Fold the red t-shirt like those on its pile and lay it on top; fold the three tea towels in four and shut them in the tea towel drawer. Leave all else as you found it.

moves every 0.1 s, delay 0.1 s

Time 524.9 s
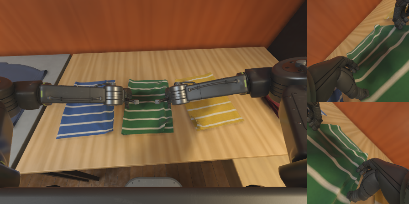C555 R517639347500600501494499600054t512506604i518572605m504572605r489573602l477575592e585562306 L467638346500600501496501400054t513494604i518427605m504428605r489427602l477425592e399568297 E500554

hold
Rm500501500
L500503499r501500500
Lm499499501
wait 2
R501502499t500501500i500499500r500497500l500497500 Lt500499500i500501500r500503500l500503500
R501502498t501515499i500492500m500496499r500493500l500493500 L499503498t500485499i500508500m500504500r500506500l500506500
R501502497t502530495i499484499m500492499 L499503497t502470495i499516499m500508499r500506500
R501501496t504543486i499475496m500487498r500495500l499496500 L499502496t504458486i499524496m500513498r500506500l499505500
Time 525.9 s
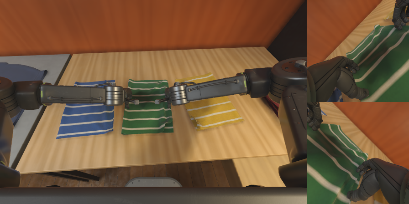C555 R517639347500600501494499600050t513509604i518572605m503571605r489570602l477571592e585562306 L467639346500600501496501400049t513491604i518429605m503429605r490430602l477429592e399568298 E500554

R501501496t504538482i499475493m501485497r500493500l499493500 L500501495t504465484i499522494m500516497r500508500l500507500
R501501495t502518491i500483495m501487498r500489500l500489500 L500500495t501485493i500513496m500512498r500511500l500510500
R501502494t501508497i500486496r500490500l500490500 L500501495t500498500i500507498m500507499r500510500l500509500
R501502494t500500502i500492499m500492499r500496500l500497500 L500501495t499506504i500503500m500500501r500504500l500504500
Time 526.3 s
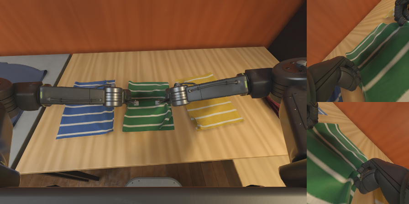C555 R517639346500600501494499600006t515540597i517556604m503562604r489561602l477562592e586562305 L467639345501600500496500400000t515456595i517448603m503445602r490439602l477438592e399568297 E500554

R500502495t498489505i500500501m500497500r500502500l500502500 L500501495t498517507i500497501m500495502r500498500l500498500
R501502495t498480506i500507502m500504502r500505500l500505500 L500500495t497524508i501492502m500493503r500495500l500496500
R501502495i500505502m500502502r500501500l500501500 L501501495t498517505i501494502m500496502r500499500l500499500
R501502495t499486503 L501502495t499510503i501495502m500498502
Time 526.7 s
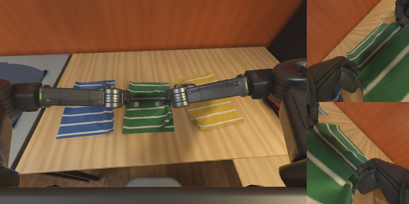C555 R517639345500600501494499600014t513530602i518555605m503558605r489559602l477560592e586563305 L467639344501600500497500400013t514470602i517446604m503444604r490441602l477440592e398569296 E500554

R501503495t499496501i500499500m500497500r500496500l500497500 L501503496t500501501i500500501m500502501r500504500l500503500
R501503495t500507499i500496499r500494500l500493500 L500503495t501492499i500503500m500501500r500506500l500505500
R501503495t502519495i499490497m500495498 L500504495t502479493i500510497m500505498l500505500
R501503495t504531486i499484494m500492496 L500503494t504466484i499518493m500509496r500504500l500504500
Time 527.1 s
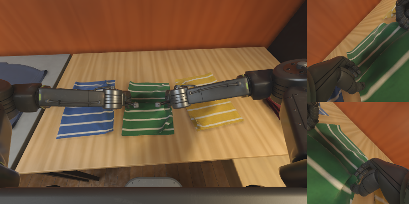C555 R518639344500600501494499600020t512524604i518556605m503557606r489556602l477558592e586563305 L467639343501600501496501400020t513476604i518443606m503443605r490444602l477442592e398569296 E500554

R501502496t506536478i499479491m500489495r500498500l500498500 L500503495t505466479i499521491m500511496l500503500
R500501495t505528481r500497500l500498500 L500502495t504476484r500502500
R500502495t504526483 L500502495t504477484i500519492m501508497r500502500l500502500
R500502495t504526483i498481492m501491497r500498500l500498500 L499502494t505476484i500520492r500502500l500502500
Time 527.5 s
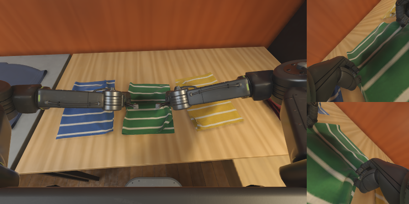C555 R518640342500600501494499600000t514539600i519551604m503552603r489552602l477553592e587563305 L467640341501600501496501400000t513459599i516448604m503449603r490448602l477447592e398569296 E500554

R500502495t504526482i497480491r500498500l500498500 L499503494i500521491m501509497r500502500l500503500
R501503494t505526482i498479491m501490497l500498500 L500503494t503476483r500502500
R501503495t505527481i499478490r500498500l500498500 Lt502477484i492519492m500509497r500503500l500502500
R501503496i496479491m500490496 L500503496l500502500
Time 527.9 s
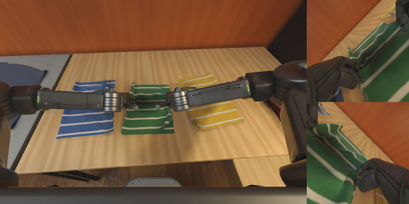C555 R518640341500600501494499600000t515540600i521551604m503552604r489549602l477551592e587563305 L467640340501600501496501400000t515456598i523450604m504450603r490451602l477450592e397569295 E500554

Ri495478491m500490496r500498500 Li494520491
R501503498t505527481i498477490l500499500 L499503498i494521491m500510496r500501500l500502500
Ri498476490m501489496 Lt504477483r500501500
Rt505528480r500499500l500498500 Li496522490
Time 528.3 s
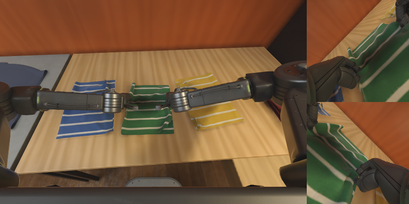C555 R518639341500600501494499600000t513540600i518552605m502551604r489547602l477549592e587564305 L467639340501600501496501400000t513455598i521449605m503451604r490453602l477452592e397570296 E500554

R501503499 Li496522490r500501500
R501503499i498475489m502489495r500499500 Lm502510496
Rt506529480 Lt506476483i498523490
Ll500501500
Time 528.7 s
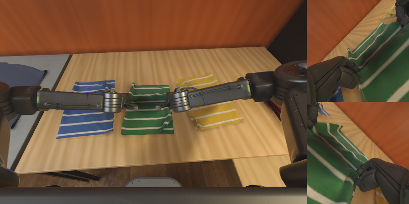C555 R518639341500600501494499600000t513540600i519551605m502550605r489546602l477547592e587564305 L467639340501600501496501400000t512455599i518449605m503451604r490454602l477453592e397570296 E500554

Rr500499500l500499500 Lt506476482i498523489r500501500
Rt505530479m501488495 Lt506475482i498524489m501511495
Rm501488494
Ri497475488r500499500
R500503499t505530478 L500503499r500501500l500501500
R500501499 L499502499t506475481
R501498500 L499499500
R501493500i498474488 L499494500499500501500
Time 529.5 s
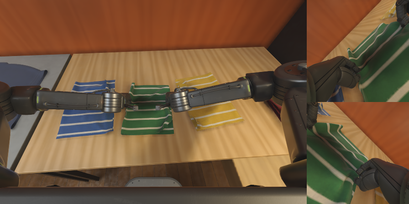C555 R518639341500600501494499600000t513540601i519552605m502550605r489544602l477546592e587563305 L467639340501600501496501400000t513455599i519449605m504451604r490456602l477454592e397569295 E500554

R500488501499500500500 L500489500
R500484501m502487494l500499500 L500484500i497525488
R500482501 L500482500
R500482501 L500482501
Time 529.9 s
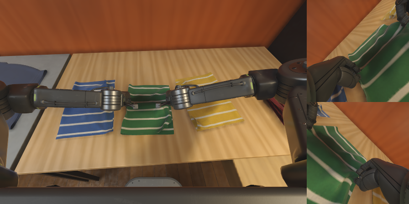C555 R518636341500600500493500600000t513540601i518552606m503550605r489544602l477546592e588562304 L467636339500600500497500400000t513455599i519449605m504451605r490456602l477454592e397568295 E500554

R500483501 L501483501
R500483501 L501483501500500501500
R500484501499500500500 L500484500
R500487501e499489501 L500487500
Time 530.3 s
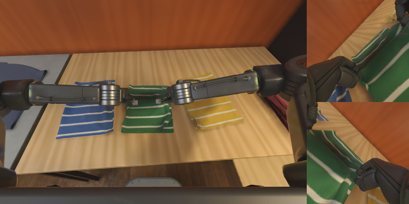C555 R518630341500600500493500600000t513540601i518552606m504550605r489544602l477545592e589559304 L467630340500600500497500400000t513455599i519449605m504451605r490456602l477454592e396565295 E500554

R500491500 L500491499
hold
hold
L500499500
